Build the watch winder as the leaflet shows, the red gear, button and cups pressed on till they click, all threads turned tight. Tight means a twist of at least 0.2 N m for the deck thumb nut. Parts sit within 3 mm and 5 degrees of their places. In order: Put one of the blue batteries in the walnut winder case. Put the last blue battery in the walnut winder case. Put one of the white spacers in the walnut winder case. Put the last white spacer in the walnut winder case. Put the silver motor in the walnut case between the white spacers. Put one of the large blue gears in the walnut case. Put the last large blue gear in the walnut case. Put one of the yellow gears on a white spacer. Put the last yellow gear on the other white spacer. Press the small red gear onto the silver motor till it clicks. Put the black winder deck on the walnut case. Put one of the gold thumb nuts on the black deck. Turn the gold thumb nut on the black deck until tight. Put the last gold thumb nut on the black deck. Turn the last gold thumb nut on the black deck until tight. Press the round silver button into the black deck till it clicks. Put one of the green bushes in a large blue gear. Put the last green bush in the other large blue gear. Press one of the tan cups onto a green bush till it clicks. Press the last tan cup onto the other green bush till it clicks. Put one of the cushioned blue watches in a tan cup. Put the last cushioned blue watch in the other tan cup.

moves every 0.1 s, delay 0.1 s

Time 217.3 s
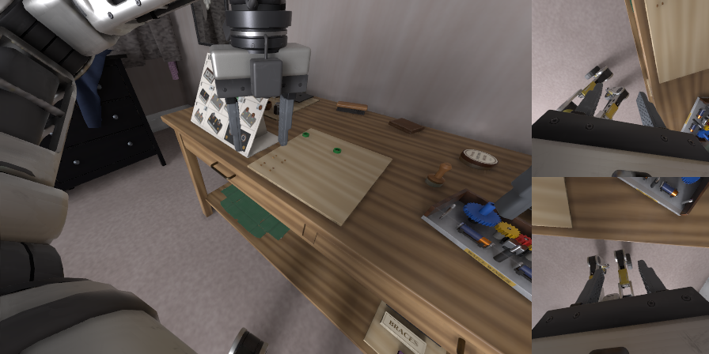C541 R574541278500600500589500455060e616496221 L500541316500600500597500523061e432507322 E527541

R500500501 L499500500 B500500538
B500500544
B500500551
B500500557
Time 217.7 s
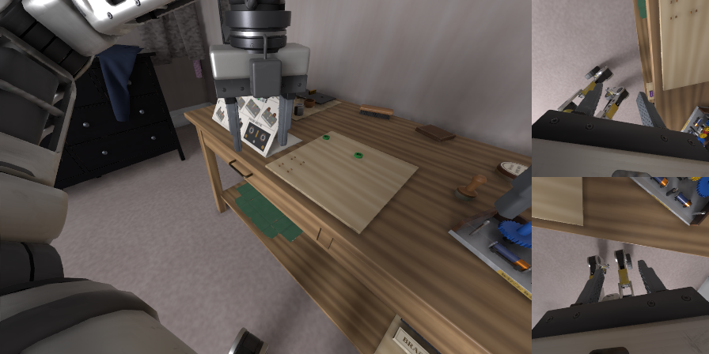C541 R574541278500600500589500455060e616496221 L500541315500600500597500523061e431507322 E527541

R499500500 B500500563
L499500500500499500500 B500500568
B500500573
B500500577
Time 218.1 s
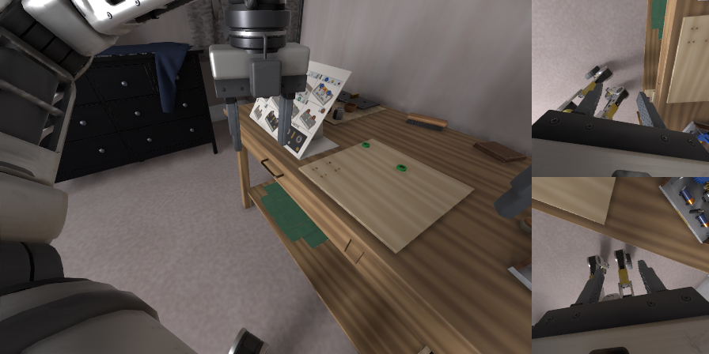C541 R573541278500600500589500455060e616496221 L500541315500600500597500523061e431507322 E527541

R500500501 B500500580
B500500581
B500500583
B500500584
